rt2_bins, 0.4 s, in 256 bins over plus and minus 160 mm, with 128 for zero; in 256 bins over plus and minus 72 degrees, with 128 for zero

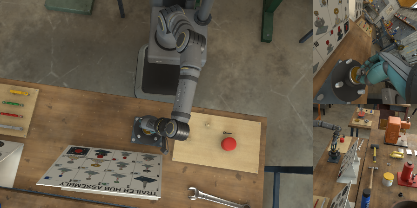R 539 -62 127, 0 0 -100, -36 -93 0, 21, tips 15 22 104, 18 55 106, 4 55 105. Base. Camera 685 -26 1172, -23 -1 -97, -8 100 1

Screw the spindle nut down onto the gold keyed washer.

0 128 128 128 128 128 201 146 128 123 128 128 136 128 128 133 128 128 128 128
